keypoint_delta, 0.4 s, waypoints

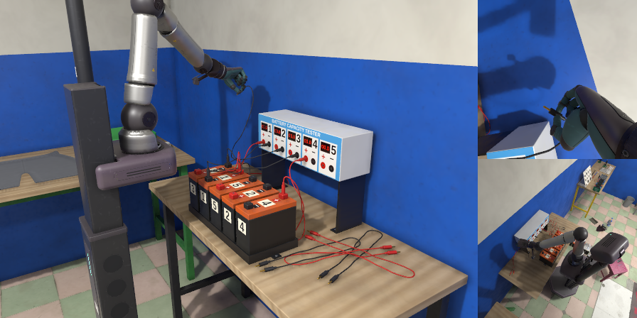R 17 247 1645, 64 77 5, 32 -33 89, 0, tips 17 36 105, 19 56 108, 6 45 63, -10 43 56, -22 42 50. Base. Camera 1502, -1 32 95, 100 2 0

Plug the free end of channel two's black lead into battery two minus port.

R487486469514488526506485537t503522485i505479484m500499500r500500500l501499501 B501500500
